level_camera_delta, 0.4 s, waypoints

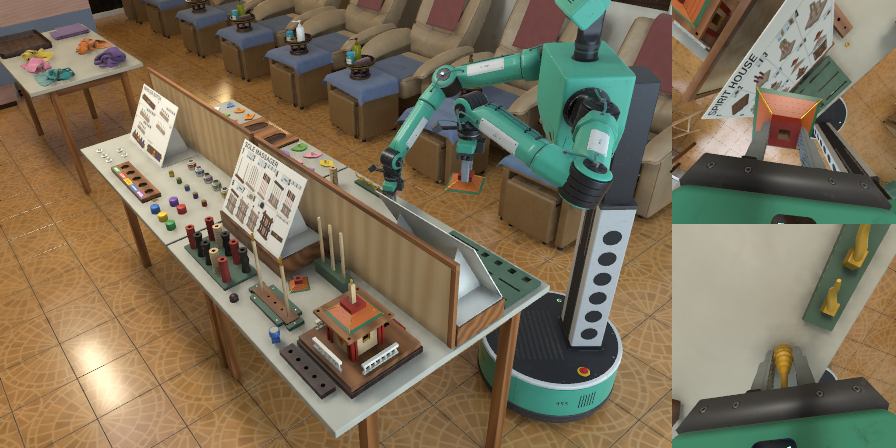R 143 1330 2043, 0 100 0, 38 0 93, 25. L 320 885 1498, 0 100 0, 36 0 93, 39. Base. Camera 2166, -4 57 82, 100 7 0

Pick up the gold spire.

R514365510500500500493 L500500500500500500492
